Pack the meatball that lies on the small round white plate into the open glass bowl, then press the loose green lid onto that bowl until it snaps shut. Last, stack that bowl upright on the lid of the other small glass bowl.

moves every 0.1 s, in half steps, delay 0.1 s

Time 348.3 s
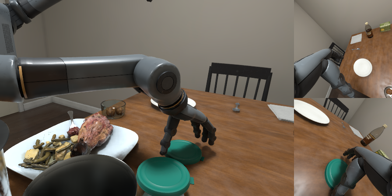C518 R526569360503600502585497552096t516481619i530612620m506613621r481612618e419519323 L488467447499600500404499471096t517513622i529394623m506393625r482393621e403451497

hold
hold
hold
hold
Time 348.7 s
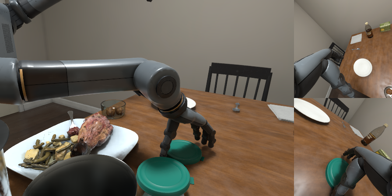C518 R526570360503600502585496552096t516481619i530612620m506613621r481612618e419519323 L487467447499600500404499471096t517513622i529394623m506393625r482393621e403451497

R500500500
R500506500
R500510502
R500512500
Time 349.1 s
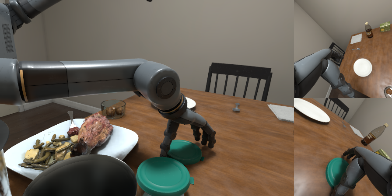C518 R526571360503600502585496552096t516481619i530612620m506613621r481612618e419520323 L487467447499600500404499471096t517513622i529394623m506393625r482393621e403451497

R500510500
R500510502
R500500500
Rt501501500
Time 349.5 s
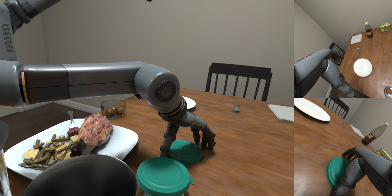C518 R526572360503600502585497552096t516480619i530612620m506613621r481612618e419520324 L487467447499600500404499471096t517513622i529394623m506393625r482393621e403451497

R500500500
Rt501501500
hold
hold
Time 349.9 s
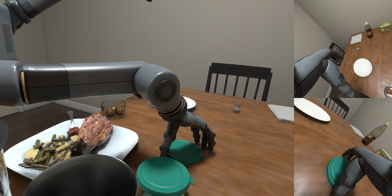C518 R526572360503600502585497552096t517481619i530612620m506613621r481612618e419520324 L487467447499600500404499471096t517513622i529394623m506393625r482393621e403451497

R500498502500500500500
R500496502
R500496500
hold
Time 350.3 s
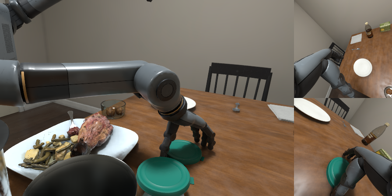C518 R526572360503600502585497552096t517481619i530612620m506613621r481612618e419520323 L488467447499600500404499471096t517513622i529394623m506393625r482393621e403451497

hold
Rt499500500
Rt499502502i500496502m500497502r500499501
Rt500504503i499494503m500495503r500497502
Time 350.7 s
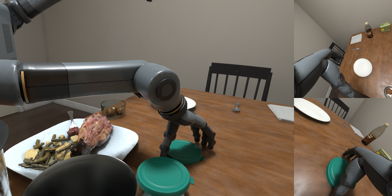C518 R526571360503600502585497552096t517481619i530612620m506613621r481612618e419520323 L487467447499600500404499471096t517513622i529394623m506393625r482393621e403451497

Rt500506503m500495503r500496503
Rt500508503i499495502m500495502r500496503
Rm500494501r500495502
Rt500505502i500498501m500495500r501494501
